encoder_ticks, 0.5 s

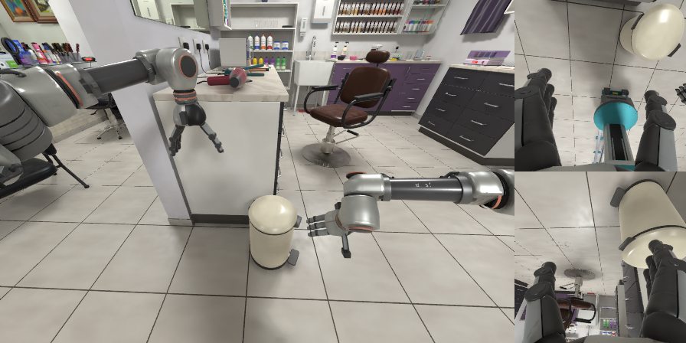R joints 101 51 -115 121 -123 70 170, 524 -261 517, 48 -10 -87, 3 100 -9, 126, tips 0 -75 145, 23 74 147, 0 74 147, -23 74 147. L joints 115 28 -106 61 -69 97 -58, 643 203 770, 0 0 -100, 0 -100 0, 126, tips 0 76 145, 23 -74 147, 0 -74 147, -23 -74 147. Torso joints 294. Camera 138 1 1040, 81 1 -58, 1 -100 0
3203,2629,745,3428,649,2849,3977,126,0,-75,145,23,74,147,0,74,147,-23,74,147,3358,2361,843,2745,1265,3156,1390,126,0,76,145,23,-74,147,0,-74,147,-23,-74,147,294

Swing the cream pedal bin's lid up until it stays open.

2769,2602,1025,3456,234,3001,4012,126,0,-75,145,23,74,147,0,74,147,-23,74,147,3358,2362,843,2747,1265,3155,1390,126,0,76,145,23,-74,147,0,-74,147,-23,-74,147,294
